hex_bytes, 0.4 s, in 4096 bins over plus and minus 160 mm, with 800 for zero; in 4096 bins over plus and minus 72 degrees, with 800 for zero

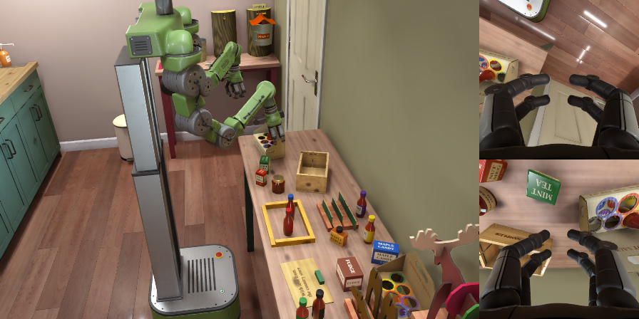R 140 906 1662, 21 98 5, -15 -1 99, 26, tips 19 -21 146, 18 21 146, -18 21 146, -18 -22 147. L -58 847 2038, 0 100 0, -53 0 85, 26, tips 19 21 131, 18 -21 130, -18 -22 130, -18 22 131. Base. Camera 1879, -2 52 85, 100 4 0

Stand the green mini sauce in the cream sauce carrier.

78E238817816803879CA5800800800800800800800800800800800800800800800800800800CA0800800800800800800800800800800800800800800800
